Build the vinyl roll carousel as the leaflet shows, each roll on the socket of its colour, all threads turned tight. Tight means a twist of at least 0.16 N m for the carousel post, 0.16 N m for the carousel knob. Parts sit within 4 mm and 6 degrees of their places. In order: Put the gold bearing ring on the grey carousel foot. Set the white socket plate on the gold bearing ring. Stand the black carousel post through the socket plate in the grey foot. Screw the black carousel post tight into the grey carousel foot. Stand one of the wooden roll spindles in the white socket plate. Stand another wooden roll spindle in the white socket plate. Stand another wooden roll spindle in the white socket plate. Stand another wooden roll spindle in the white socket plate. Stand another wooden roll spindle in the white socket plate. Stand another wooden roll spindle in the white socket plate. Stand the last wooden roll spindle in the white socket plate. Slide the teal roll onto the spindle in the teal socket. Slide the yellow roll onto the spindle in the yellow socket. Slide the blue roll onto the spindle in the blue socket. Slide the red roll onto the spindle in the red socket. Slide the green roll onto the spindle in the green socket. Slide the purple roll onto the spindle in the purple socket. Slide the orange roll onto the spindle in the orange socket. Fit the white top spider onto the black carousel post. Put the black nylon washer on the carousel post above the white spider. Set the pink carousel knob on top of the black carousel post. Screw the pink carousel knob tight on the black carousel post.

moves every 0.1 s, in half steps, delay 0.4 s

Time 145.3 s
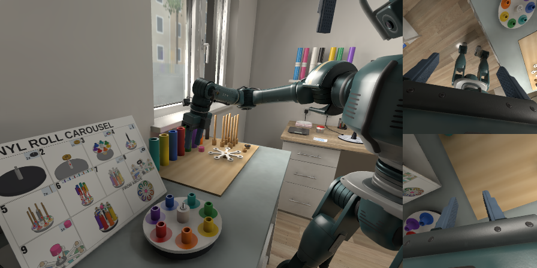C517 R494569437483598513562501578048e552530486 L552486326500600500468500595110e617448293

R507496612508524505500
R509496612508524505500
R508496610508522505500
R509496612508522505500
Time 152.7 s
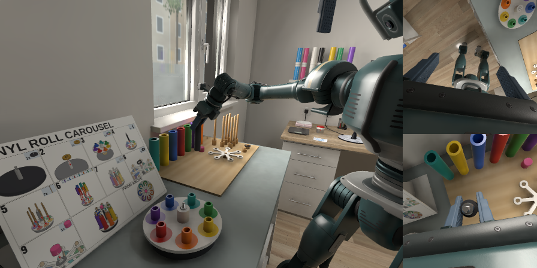C517 R494557451453582532555499584025e561526495 L552486326500600500468500595110e617447293

R483502389500472500500e457506435
R484500387498472501500e459496434
R486500386498472501500e463494433
R491502388500472500500
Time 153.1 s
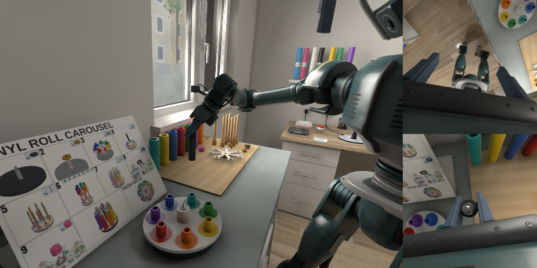C517 R489557427447582522537499593025e549533481 L552486326500600500468500595110e617447293

R495502387500472500500
R498502388498472501500
R502502395498474501500
R505500409500478500500
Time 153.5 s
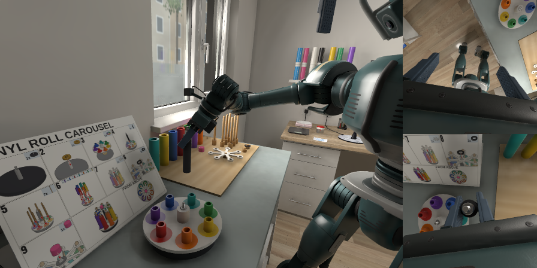C517 R486558403444582510517499599025e540533466 L552486326500600500468500595110e617448293

R507500431500484500500
R505500456498488501500
R503500480
hold
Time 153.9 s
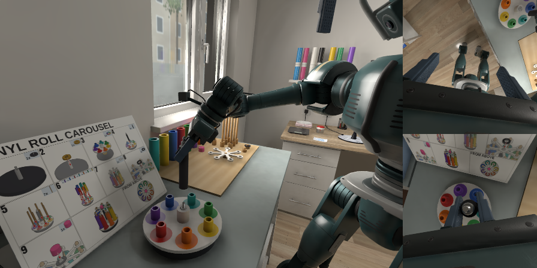C517 R486558376443582498495499600025e534533447 L552486326500600500468500595110e617448293

hold
R502514499
R503526501e506522500
R501530502e506522500
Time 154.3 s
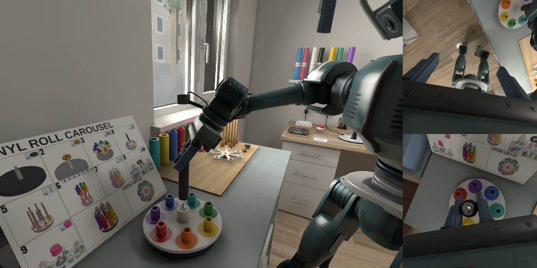C517 R487558368443582493488499599025e534533444 L552486326500600500468500595110e617448293

R500526500
R500516500
hold
hold
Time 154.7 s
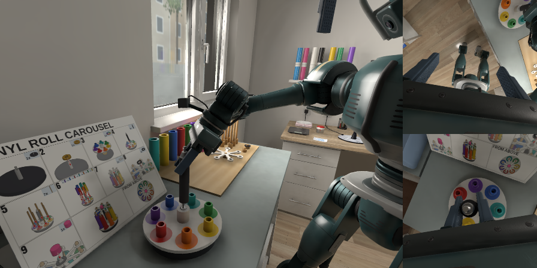C517 R487562368443582493488499599025e535536444 L552486326500600500468500595110e617448293

R501502502499500498521
hold
hold
hold
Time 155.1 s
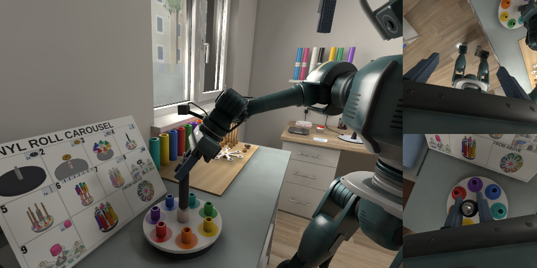C517 R487564368443582493488499599025e535536444 L552486326500600500468500595110e617448293

hold
hold
R500500500501500497500
R502500499501500491500
